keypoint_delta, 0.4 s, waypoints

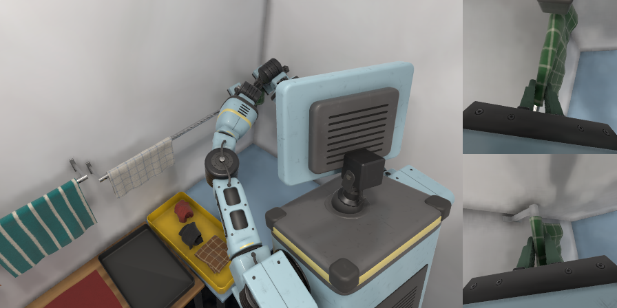R 148 680 1129, -5 74 67, 62 55 -56, 18. L 29 676 1001, -19 65 73, 52 70 -49, 18. Base. Camera 1099, 2 70 72, 100 -2 0

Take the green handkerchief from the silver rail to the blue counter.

R504494496503503497498498502 L504494496497497503502503499 B500500500
